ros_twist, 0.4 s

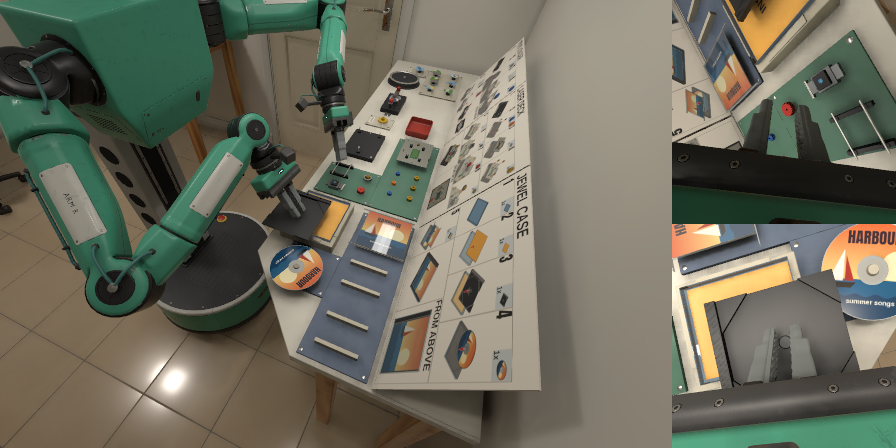R 533 -112 898, 53 -7 -84, -12 -99 1, 13. L 566 101 927, 40 -50 -76, -47 60 -65, 24. Base. Camera 782 -559 1426, -21 63 -75, 93 36 5

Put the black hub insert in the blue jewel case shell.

right_twist: {linear: {x: 0.078, y: 0.081, z: -0.032}, angular: {x: -0.07, y: 0.05, z: 0.02}}
right_gripper: {position: 0.010}
left_twist: {linear: {x: 0.001, y: 0.000, z: 0.000}, angular: {x: 0.00, y: 0.00, z: 0.00}}
left_gripper: {position: 0.024}
cmd_vel: {linear: {x: 0.000, y: 0.000}, angular: {z: 0.000}}
